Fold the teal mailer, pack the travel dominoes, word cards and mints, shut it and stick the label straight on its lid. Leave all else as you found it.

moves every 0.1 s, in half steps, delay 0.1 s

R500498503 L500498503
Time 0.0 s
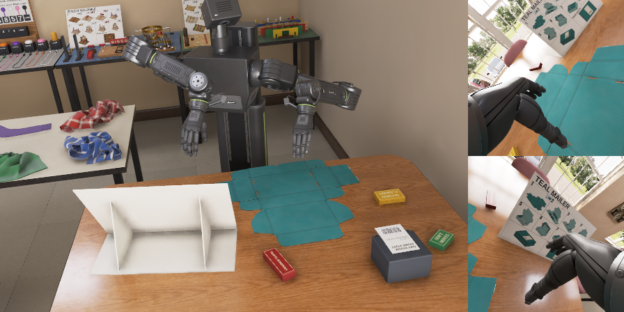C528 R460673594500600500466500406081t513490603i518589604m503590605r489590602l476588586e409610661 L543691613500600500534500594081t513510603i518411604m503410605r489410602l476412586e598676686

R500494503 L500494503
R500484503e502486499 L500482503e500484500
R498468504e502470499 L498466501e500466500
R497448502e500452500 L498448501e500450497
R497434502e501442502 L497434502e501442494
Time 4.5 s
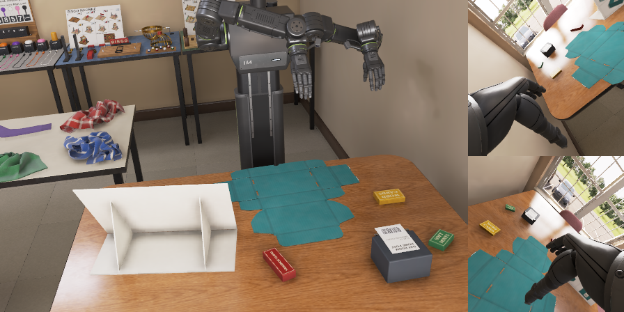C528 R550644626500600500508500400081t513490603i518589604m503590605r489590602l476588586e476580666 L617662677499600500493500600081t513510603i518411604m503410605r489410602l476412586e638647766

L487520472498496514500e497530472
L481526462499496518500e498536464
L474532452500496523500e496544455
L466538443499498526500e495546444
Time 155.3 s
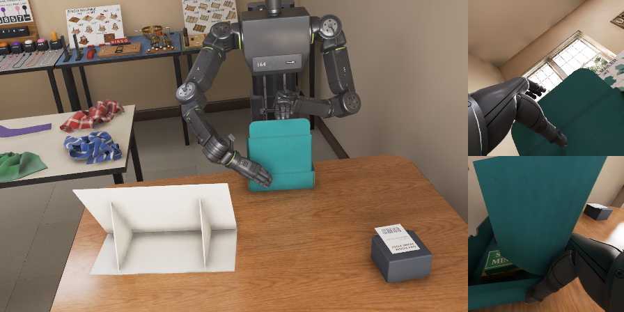C528 R506716611526586545587500450081t513490603i517589604m504590605r489590602l477587586e450659668 L527668608492549413504587549081t513510603i518411604m504411605r490410602l477412585e599686689

L503532485486502501500
L502526496477500503500
L501516504470500503500
L500512510462500503500
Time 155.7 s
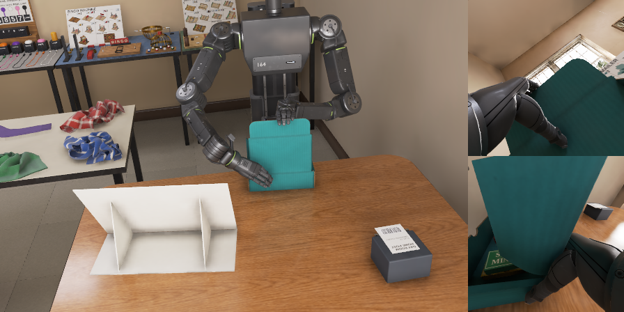C528 R506716611526586545587500450081t513490603i517589604m504590605r489590602l477587586e450659668 L528671605491544410504590543081t513510603i518410604m504411605r490410602l477412585e599686690

L500512513458500501500
L498516517460502503500i500504502l500501501
L498518524465502504500i499505502l499500500
L499522531i499507503l500501501
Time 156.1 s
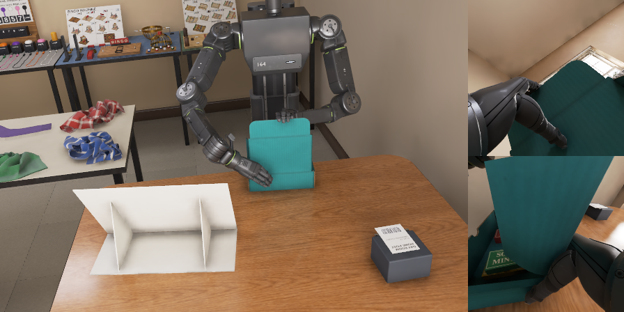C528 R506716611526586545587500450081t513490603i517589604m504590605r489590602l477587586e450659668 L527672606491525404502597525081t512510603i518407602m504411605r490410602l477412585e599687691

L499528538490500500500i500509503l500501501
L500536540499500498500i500511504
R500500500 L501544537i500513505l500503502
L500554530i500516506r500503501l500505503
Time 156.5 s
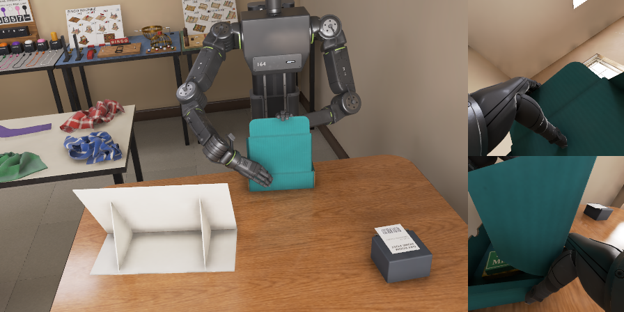C528 R506715611526586545587500450081t513490603i517589604m504590605r489590602l477587586e450659668 L527674612490515402502599515081t513510603i518403600m504411605r490408601l476409583e600688693

L500562523500500500500i500519507l500506504
L500560513494500502500i500519507r500504501l500505503
L498554511488500501500i500515504r500501500
L500540507i500511503l500499499
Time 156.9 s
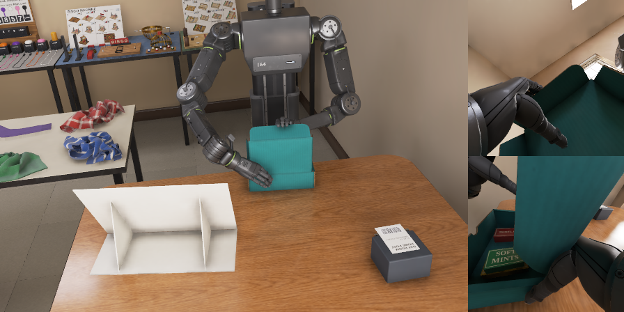C528 R506716610526585545587500450081t513490603i517589604m504590605r489590602l477587586e450659668 L527682616490515402502599515081t513510603i517412605m504411605r490410602l476414587e600689696

R500496503 L501520504497500500500r500499500e488504507
R488492494500504497500 L502482503526498498500i501504501l500498499e501512534
R476486485502510493500 L505444506553498497500i501502500l500500501e504518552
R464480479502514489500 L510414510572500496500i501500500l500500501e505518549
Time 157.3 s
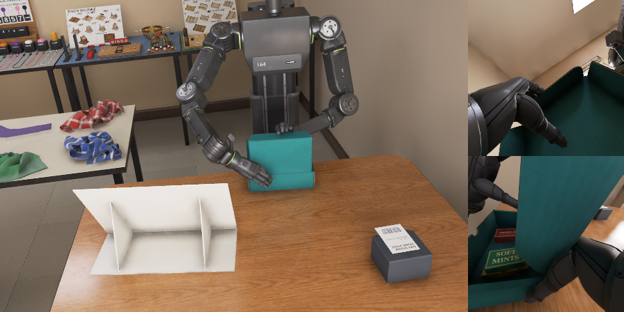C528 R506715610526585545587500450081t513490603i517589604m504590605r489590602l477587586e450659668 L527686616490514401501599514081t513510603i517418607m504411605r490410602l476413586e598690697

R463480481502514489500 L516402515576508495500i500498499l500499500e507508525
R472484486501510492500 L531410534569522498500i500497499e536496508
L544424552556532505500i500495498e568482496
L539450551536528505500i500494499e566482498
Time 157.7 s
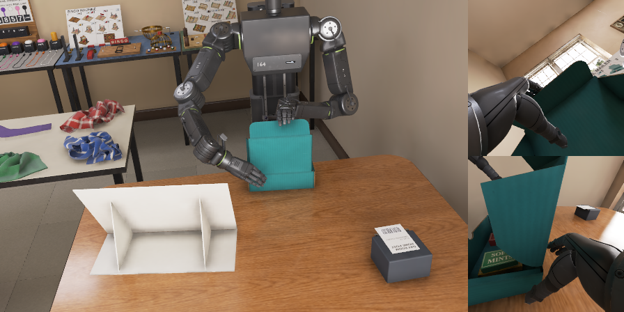C528 R500713607534583544583495444081t513490603i517589604m504590605r489590602l477587586e448658668 L530674618489551415504586551081t513510603i518417606m504411605r490410602l476412586e600692703

R500496500 Li500495499
L511490517508508501500
hold
hold
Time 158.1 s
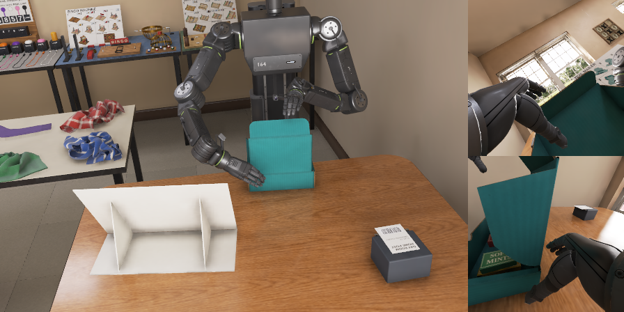C528 R500712607535583544582495443081t513490603i517589604m504590605r489590602l477587586e448658668 L534669625478564426510577563081t513510603i518411604m504411605r490410602l476412585e609689703

hold
hold
R502498503
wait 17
R488474504498514491500t500511501i500495501m500494500r500494500l500495503 L540500500500512500500t500495501i499505501m500506500r500506500l500504502
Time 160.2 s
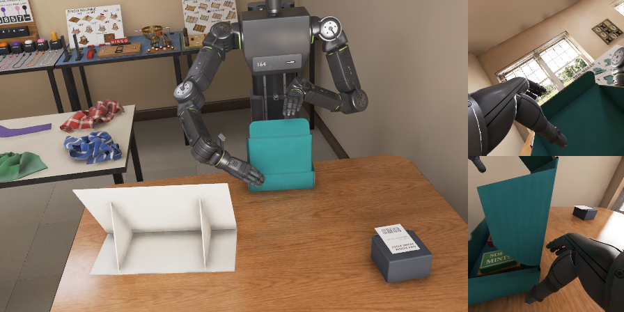C528 R500712607535583544582495443081t513490603i517589604m504590605r489590602l477587586e448658668 L534669625478564426510576564081t513510603i518411604m504411605r490410602l476412585e609689703

R476450508499528483500t500517501i500489501m500488500r500488500l500491505 L580500499500524500500t500489501i499511501m500512500r500511500l500508504
R464428509499540476500t500516501i500488501m500487500r500488500l500490505e410494561 L617500499497532500500t500489501i500512501m500513501r500512500l500508504
R462420513498544474500t500507500i500488500m500487500r500488500l500490503 L627500499498536501500t500488500i500511500m500513500r500512500
R465420514498542474500t500503500i500499500m500499500r500494500l500496502 L626504490500532507500t500496500i500501500m500501500r500506500l500506503
